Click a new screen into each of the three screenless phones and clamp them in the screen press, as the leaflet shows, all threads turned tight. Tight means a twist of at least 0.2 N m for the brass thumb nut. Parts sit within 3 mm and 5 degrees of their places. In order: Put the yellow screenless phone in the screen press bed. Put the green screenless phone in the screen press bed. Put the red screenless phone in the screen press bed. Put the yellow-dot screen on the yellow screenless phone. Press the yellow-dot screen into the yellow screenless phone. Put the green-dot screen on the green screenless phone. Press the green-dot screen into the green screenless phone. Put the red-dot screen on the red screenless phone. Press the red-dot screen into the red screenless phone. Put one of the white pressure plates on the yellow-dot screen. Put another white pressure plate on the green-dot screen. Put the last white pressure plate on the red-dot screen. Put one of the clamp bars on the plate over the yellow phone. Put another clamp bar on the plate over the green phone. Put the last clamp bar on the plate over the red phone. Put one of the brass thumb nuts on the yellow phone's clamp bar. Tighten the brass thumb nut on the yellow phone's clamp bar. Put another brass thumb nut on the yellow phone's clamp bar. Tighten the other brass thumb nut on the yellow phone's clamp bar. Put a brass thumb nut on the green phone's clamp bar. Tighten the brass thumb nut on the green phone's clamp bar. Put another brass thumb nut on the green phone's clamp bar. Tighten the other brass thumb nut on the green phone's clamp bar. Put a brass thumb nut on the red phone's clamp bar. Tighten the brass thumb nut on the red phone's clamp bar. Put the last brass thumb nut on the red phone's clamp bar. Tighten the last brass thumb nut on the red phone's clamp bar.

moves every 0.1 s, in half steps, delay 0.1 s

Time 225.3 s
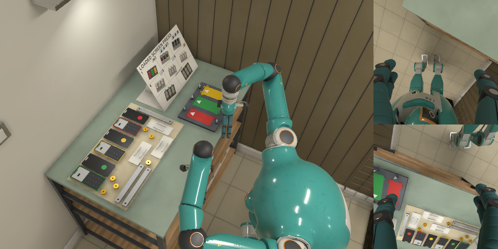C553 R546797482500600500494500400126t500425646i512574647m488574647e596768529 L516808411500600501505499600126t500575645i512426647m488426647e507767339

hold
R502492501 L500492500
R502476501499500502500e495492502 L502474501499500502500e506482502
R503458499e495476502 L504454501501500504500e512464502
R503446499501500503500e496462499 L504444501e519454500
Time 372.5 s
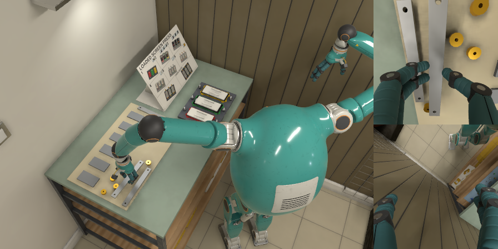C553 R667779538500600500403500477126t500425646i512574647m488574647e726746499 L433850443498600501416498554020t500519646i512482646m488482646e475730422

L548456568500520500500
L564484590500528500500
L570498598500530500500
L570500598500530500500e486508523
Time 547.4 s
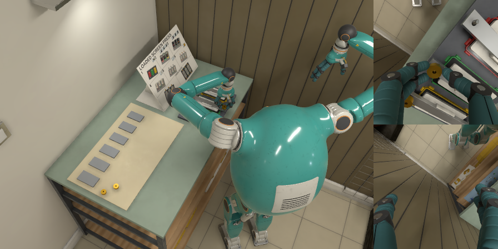C553 R668779538500600500403500477126t500425646i512574647m488574647e726746499 L552853555501600501400501499019t500518646i512482647m488483647e491791511

L499500502501606503500t500495498i500505498m500504498
L500502500502612501500t500487494i500512495m500511495
L500502500500614500500t500480489i500519492m500517492
L502500501499614502500t500478488i500519492m500519492
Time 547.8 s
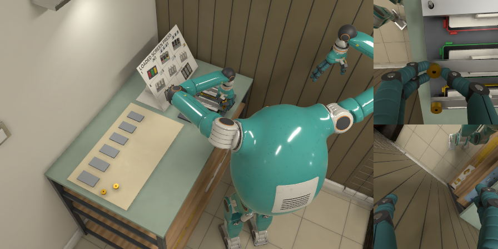C553 R668779538500600500403500477126t500425646i512574647m488574647e726746499 L552854555501600502429499571015t500516645i512483646m488484647e491788512

L502498501501614503500t500478489i500519493
L502498501502614501500
L500498500500614500500
L500498500499614502500
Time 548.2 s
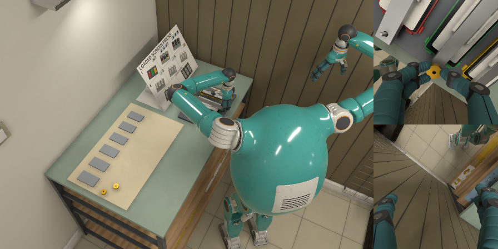C553 R668779538500600500403500477126t500425646i512574647m488574647e726746499 L553854555501600501507499600014t500515645i512484646m488484646e491786513

L501500498501614503500
L501498498502614501500
L501498498502614501500e499482504
L498500499502614501500
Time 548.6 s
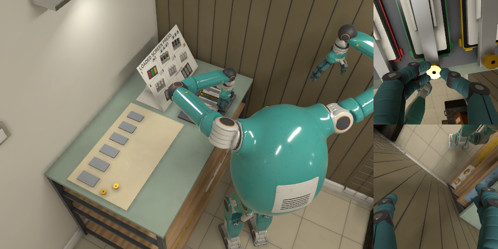C553 R668779538500600500403500477126t500425646i512574647m488574647e726746499 L553854555500600501580499560014t500516645i512484646m488485646e491783514

L498500499500612500500
L498498499500614500500
L498500499502614501500
L498500499502614501500
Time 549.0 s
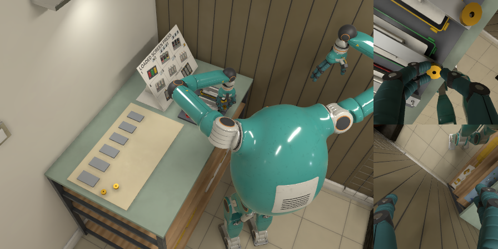C553 R668779538500600500403500477126t500425646i512574647m488574647e726746500 L553854554501600501598500479014t500516645i512484646m488485646e491781514

L498498499500614500500
L498498499500614500500
L498500499502612501500
L497500501502614501500
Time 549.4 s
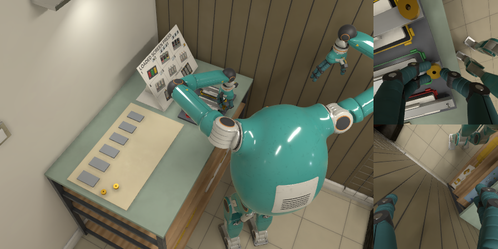C553 R668779538500600500403500477126t500425646i512574647m488574647e726746500 L553854554501600501548501412014t500515645i512484646m488485646e491780514

L497500501499614502500
L497500501499614502500e501486503
L497500501500610500500
L497500501500598500500
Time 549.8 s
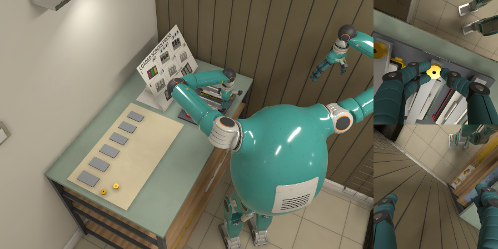C553 R668779538500600500403500477126t500425646i512574647m488574647e726746500 L552854554500600501466501406014t500515645i512484646m488485646e491778514

L499500502500576500500
L500500500500544500500t500481491i500516494m500516494
Lt500485493i500513495m500512495
hold
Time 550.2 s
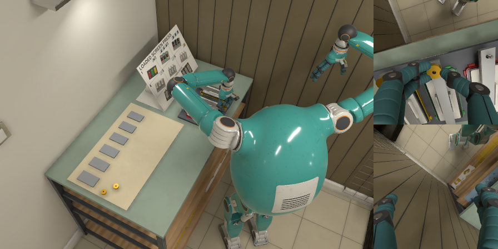C553 R667779538500600500403500477126t500425646i512574647m488574647e726746500 L552854554501600501427501432014t500515645i512484647m488485646e491777514

Lm500513495
Lt500488496i500510497m500510497
L500500500500496500500t500496499i500503499m500503499
L500500500500488500500t500501500i500499500m500499500
L500500500500462500500t500502500i500498500m500498500
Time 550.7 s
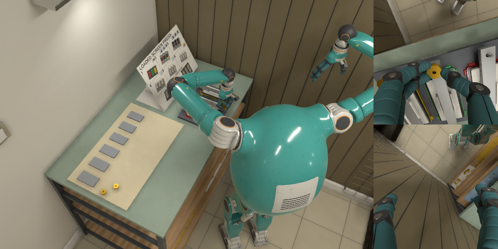C553 R668779538500600500403500477126t500425646i512574647m488574647e726746500 L552854554501600501429501430016t500517646i512484647m488484647e491777514

L501500498500434500500t500503500i500497500m500497500
L503500499500410500500t500504500i500496500m500496500
L502500501500394500500t500504500i500496500m500496500
L502500501500388500500
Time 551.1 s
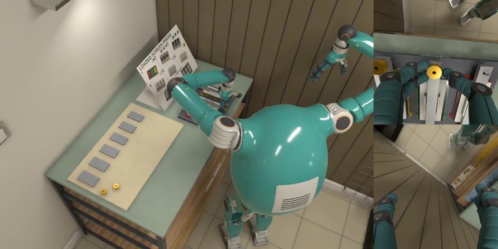C553 R668779538500600500403500477126t500425646i512574647m488574647e726746500 L553854554501600501475501403024t500521646i512480647m488480647e491779514

L502500501498386499500e502502501
L502500501499386497500t500501500
L502500501501386498500
L502500501500386500500
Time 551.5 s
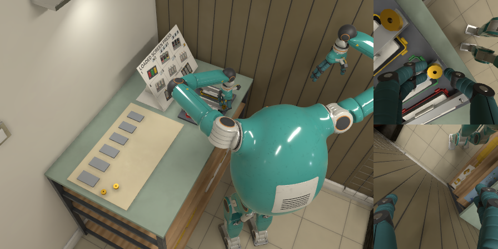C553 R668779538500600500403500477126t500425646i512574647m488574647e726746499 L553854554501600501557500418028t500523646i512478647m488478647e491780514

L501500503500386500500
L501500503500386500500
L501500503501386498500
L499500502501388498500
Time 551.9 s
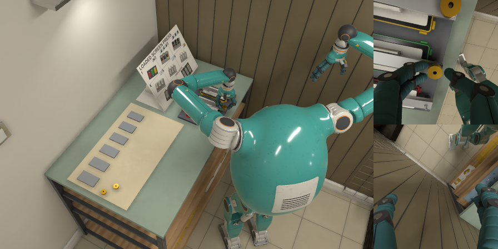C553 R668779538500600500403500477126t500425646i512574647m488574647e726746500 L553854555500600501599500490028t500523646i512478647m488478647e491782514

L499500502498388499500
L499500502498388499500e502502501
L499500502500388500500
L497498501501386498500
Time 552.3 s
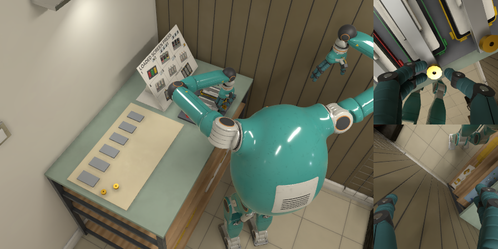C553 R667779538500600500403500477126t500425646i512574647m488574647e726746499 L553854555500600501574499568028t500523646i512478647m488478647e491784514

L497500501499386497500
L497500501498386499500
L497500501500386500500
L498500499500386500500
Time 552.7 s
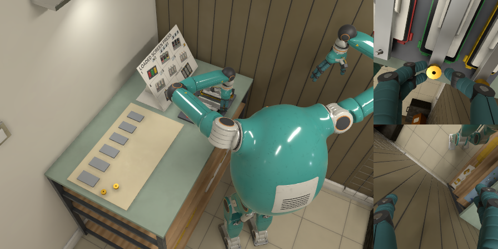C553 R667779538500600500403500477126t500425646i512574647m488574647e726746499 L552854555501600501497499600028t500523646i512478647m488478647e491786513

L498500499498386499500
L498500499500386500500
L499500497500390500500
L501500498501404498500
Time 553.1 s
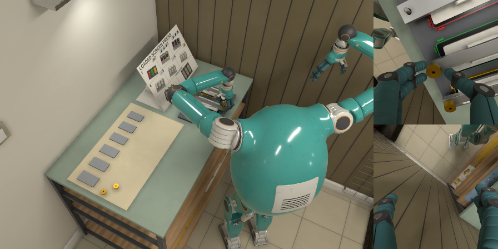C553 R667779538500600500403500477126t500425646i512574647m488574647e726746499 L552854555500600501423499564028t500523646i512478647m488478647e491790512

L500500500501424498500
L500500500500458500500
L500500500500486500500
hold
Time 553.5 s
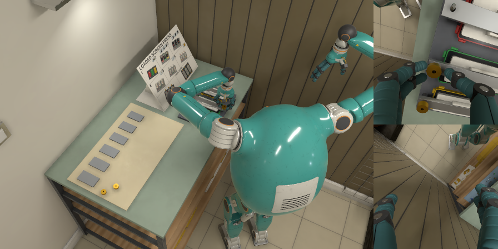C553 R667779538500600500403500477126t500425646i512574647m488574647e726746499 L552854555500600501403500523028t500523646i512478647m488478647e491791512

hold
L500500500500506500500t500495500i500506500m500505500
L500500500500516500500
L500500500500540500500t500495500i500506500m500505500e499488502
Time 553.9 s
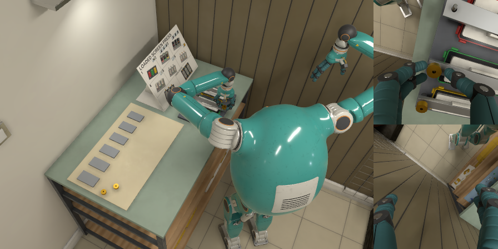C553 R667779538500600500403500477126t500425646i512574647m488574647e726746499 L552854555501600501403500526024t500521646i512480647m488480647e491791512

L499500502499568502500t500495500i500501500m500506500
L499500502499588502500t500494500i500501499m500506500
L500502500500598500500t500497500m500501500
L500502500500604500500t500492497i500510497m500506498
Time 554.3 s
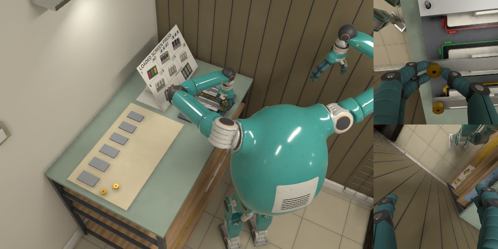C553 R668779538500600500403500477126t500425646i512574647m488574647e726746499 L552854555500600501430500571017t500516646i512481647m488484647e491788512

L500502500502606501500t500485493i500516495m500512495
L500502500501604503500t500477488i500521492m500519491
L500500500501604503500
L500500500499604502500m500518492
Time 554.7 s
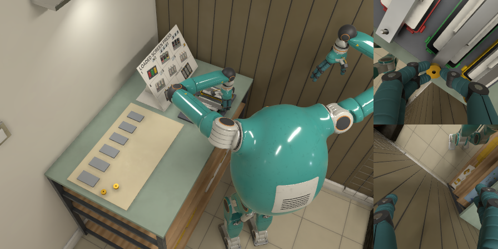C553 R668779538500600500403500477126t500425646i512574647m488574647e726746499 L553854555500600501502499600014t500515645i512483647m488485646e491786513

L500500500500604500500
L498500499502604501500i500518493
L498500499502604501500
L498500499501604503500
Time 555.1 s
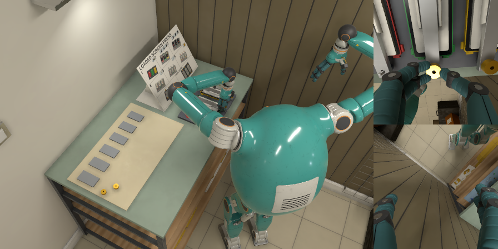C553 R668779538500600500403500477126t500425646i512574647m488574647e726746499 L553854555501600501572499570014t500515645i512483647m488485646e491784513

L498500499501606503500
L498500499500604500500e499484502
L497500501500602500500
L497500501500588500500
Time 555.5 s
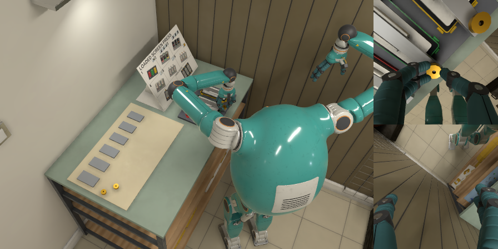C553 R668779538500600500403500477126t500425646i512574647m488574647e726746499 L553854554501600501600499499014t500515645i512483647m488485646e492781514

L497500501502572501500
L497500501502566501500
L497500501500562500500
L499500502500552500500
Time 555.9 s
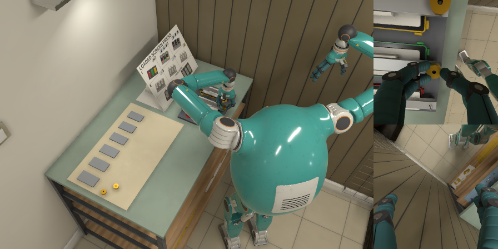C553 R668779538500600500403500477126t500425646i512574647m488574647e726746499 L553854554500600501585500447014t500515645i512483647m488486646e491780514

L499500502500542500500
L499500502502536501500
L499500502502534501500
L499500502500526500500
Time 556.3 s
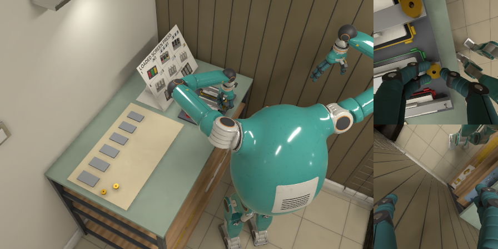C553 R667779538500600500403500477126t500425646i512574647m488574647e726746499 L553854554500600501565501424014t500515645i512483647m488486646e491780514

L499500502500518500500
L499500502500514500500
L501500503500512500500t500478488m500516493
L501500503500512500500
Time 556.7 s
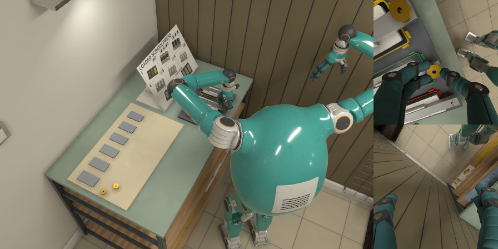C553 R668779538500600500403500477126t500425646i512574647m488574647e726746499 L553854554500600501554501416014t500515645i512483647m488486646e491780514

L501500503500512500500
L501500503500512500500
L501500503501514498500
L501500503501514498500
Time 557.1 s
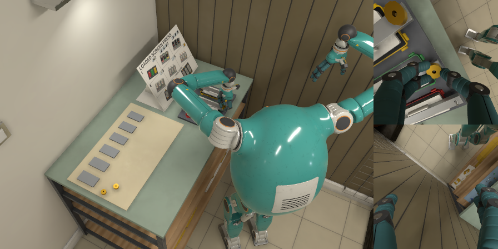C553 R667779538500600500403500477126t500425646i512574647m488574647e726746499 L553854554500600501547500412014t500515645i512483647m488486646e491780514

L501500503502512501500
L501500503502512501500
L500500500500500500500
hold
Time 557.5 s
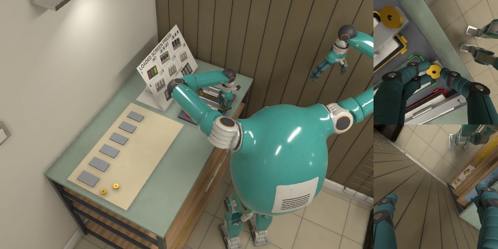C553 R668779538500600500403500477126t500425646i512574647m488574647e726746499 L553854554500600501540501408014t500515645i512483647m488487646e491780514

hold
hold
hold
L499500502500510500500
L499500502500518500500
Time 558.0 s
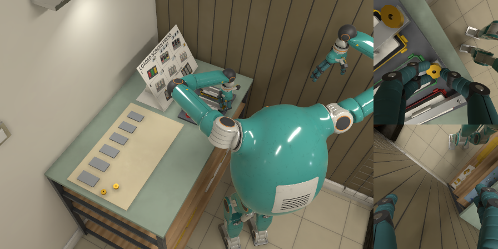C553 R668779538500600500403500477126t500425646i512574647m488574647e726746499 L553854554500600501542501409014t500515645i512483647m488486646e491780514

L499500502500522500500m500514494
L499500502500522500500
L500500500500500500500
hold
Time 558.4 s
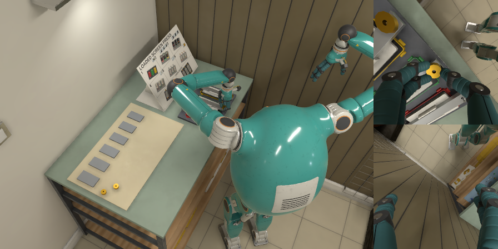C553 R667779538500600500403500477126t500425646i512574647m488574647e726746499 L552854554500600501530501405014t500516645i512482647m488487646e491779514

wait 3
Lt500479490i500517493m500513495
Lt500490496i500508497m500506498
Lt500501500i500499500m500499500
L499502502t500502500i500499500m500498500
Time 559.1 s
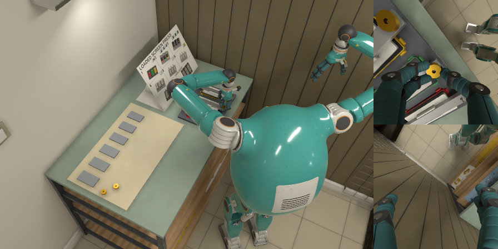C553 R667779538500600500403500477126t500425646i512574647m488574647e726746499 L552854554500600501534501406016t500516645i512481647m488486646e491780514

Lt500503500i500498500m500497500
L502502501500500500500t500503500i500496500m500496500
Lt500506500i500494500m500492500
Lt500506500i500496500m500491501
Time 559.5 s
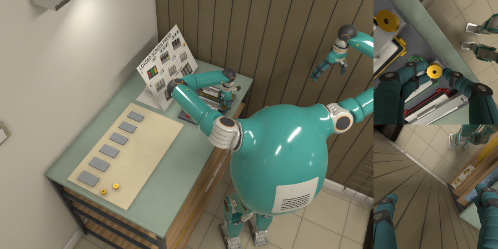C553 R667779538500600500403500477126t500425646i512574647m488574647e726746499 L552854554500600501534501406024t500521645i512478647m488481646e491780514

Lt500504500
Lm500497500
hold
L498480499m500501500
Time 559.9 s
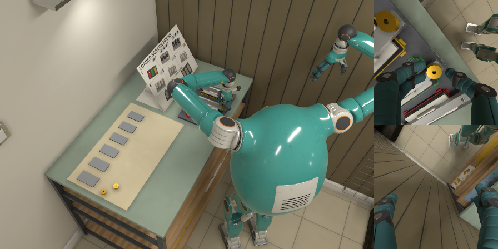C553 R667779538500600500403500477126t500425646i512574647m488574647e726746499 L553854554500600501534501406032t500525645i512476647m488475646e491780514

L497452497
L475440481500490500500
L446448454500474500500
L421468434500460500500
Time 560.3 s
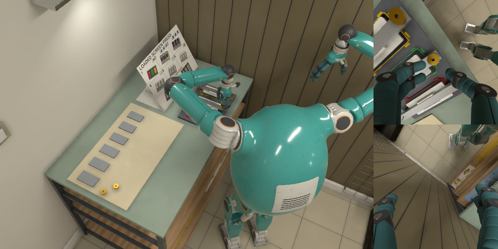C553 R668779538500600500403500477126t500425646i512574647m488574647e726746499 L547843549500600502542501409032t500525645i512476647m488476647e484773509

L407488421498452499500
L402498417498448499500
L402502417500448500500
L404502418500448500500e441468384
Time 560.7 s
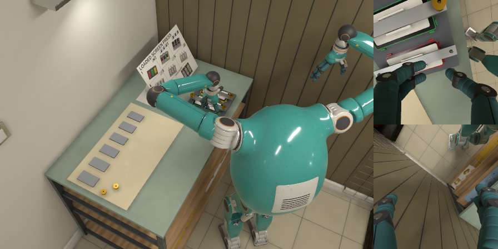C553 R667779538500600500403500477126t500425646i512574647m488574647e726746499 L526842531500600502573501432032t500525645i512476647m488476647e467769487

L402500417497448501500e452460377
L402500417498448499500
L402500417498448499500
L402502415498446499500
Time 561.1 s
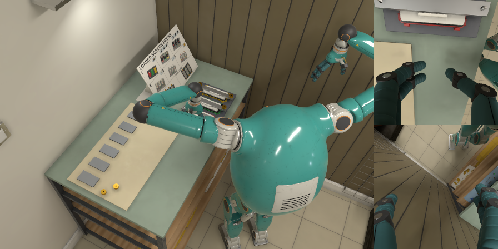C553 R667779538500600500403500477126t500425646i512574647m488574647e726746499 L505842513500600502594500465032t500525645i512476647m488476647e459760458

L404500418500448500500
L404500418500448500500
L402500417498448499500
L402500417498448499500
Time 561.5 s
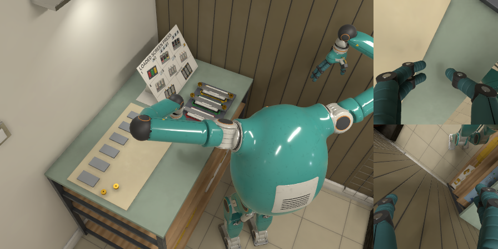C553 R668779538500600500403500477126t500425646i512574647m488574647e726746499 L483842494500600502600500505032t500525645i512476647m488476647e463748431

L402500417498448499500e542460417
L405500420500448500500
L402500422500448500500
L402500417498446499500
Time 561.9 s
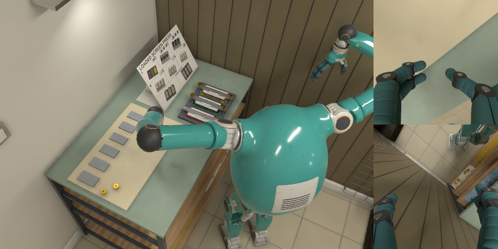C553 R668779538500600500403500477126t500425646i512574647m488574647e726746499 L462842476500600502590499543032t500525645i512476647m488476647e472740416

L402502417498446499500e524486468
L403502420500448500500e515496476
L403502420500448500500e508500484
L405510420498450499500e499506496
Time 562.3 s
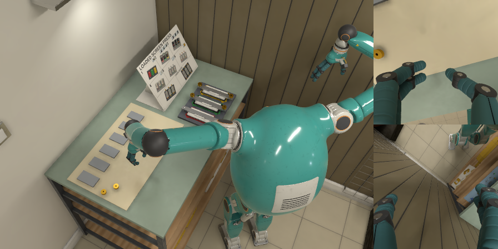C553 R668779538500600500403500477126t500425646i512574647m488574647e726746499 L441842457500600502566498575032t500525645i512476647m488476647e476738410

L407518425498454499500e489514507
L419524436497462501500e483518513
L432528445499472502500
L451530458500480500500
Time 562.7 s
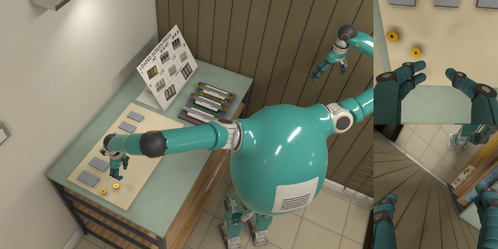C553 R667779538500600500403500477126t500425646i512574647m488574647e726746499 L423847442501600501541499591032t500525645i512476647m488476647e473742412

L464530469500484500500
L478520484499490502500
L491508495
hold
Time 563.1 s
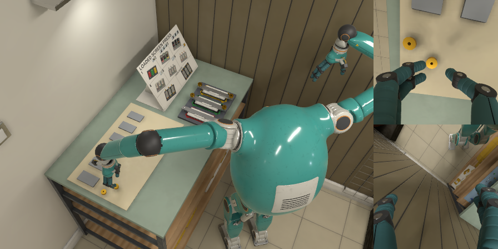C553 R667779538500600500403500477126t500425646i512574647m488574647e726746499 L418851438500600501534499594032t500525645i512476647m488476647e470744415

hold
L502514494498500499500
L502530488
L501536492497498501500
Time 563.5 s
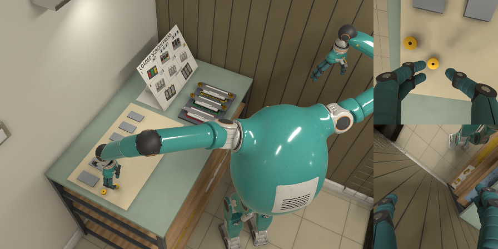C553 R668779538500600500403500477126t500425646i512574647m488574647e726746499 L418854437501600500534500594032t500525645i512476647m488476647e469745417

L501532498
L503526499500500500500
L501520498
L500516500
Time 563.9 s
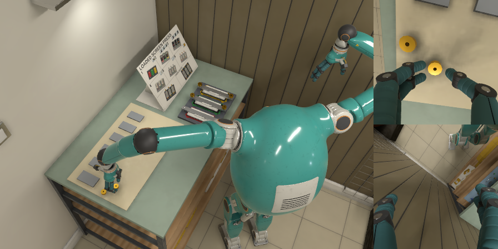C553 R667779538500600500403500477126t500425646i512574647m488574647e726746499 L418860436500600500533500594032t500525645i512476647m488476647e467748420

L499512502
hold
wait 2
Lt500495500i500506499m500505500
hold
